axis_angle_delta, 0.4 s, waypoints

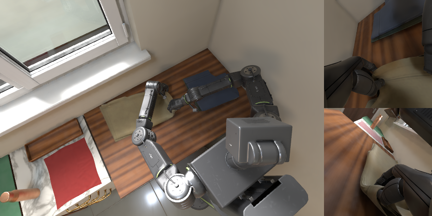R 445 -29 41, 8 18 -98, 39 90 20, 0, tips 11 42 100, 17 53 106, 3 53 106, -11 46 102, -23 47 92. L 579 -45 43, -5 15 -99, -35 92 16, 0, tips 18 -41 101, 21 -53 106, 3 -47 103, -10 -46 102, -23 -47 92. Base. Camera 133 207 1068, 33 -17 -93, -56 -83 -5

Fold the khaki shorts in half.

right position: 0.2 2.7 2.9; rotation: 0.95 -0.30 -0.11 1.1; thumb: 0.6 2.1 -1.3; index: 0.0 -2.0 -0.9; middle: 0.1 -1.3 -0.6; ring: 0.0 -0.1 0.0; little: 0.0 -0.1 0.0
left position: 0.1 2.7 2.8; rotation: -0.99 -0.13 0.01 0.7; thumb: -0.1 -2.3 -1.5; index: -0.5 2.1 -0.9; middle: 0.1 0.6 -0.3; ring: 0.0 0.0 0.0; little: 0.0 0.0 0.0
base: 0.0 0.0 0.0
